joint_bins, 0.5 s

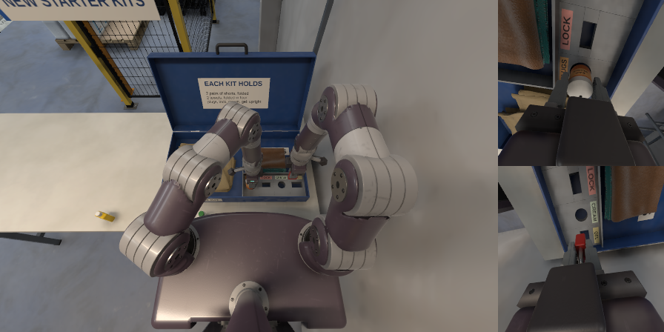R joints 0 24 56 88 -1 13 -89, 379 -190 976, -1 0 -100, 100 0 -1, 19. L joints -32 65 17 90 -1 8 -57, 384 -16 884, 1 0 -100, -100 1 -1, 45. Torso joints 892. Base. Head 0 62. Camera 7 -2 1749, 47 0 -88, 0 -100 0

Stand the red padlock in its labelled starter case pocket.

128 128 128 128 128 128 128 31 127 131 128 125 128 128 129 110 128 128 128 128 128 128
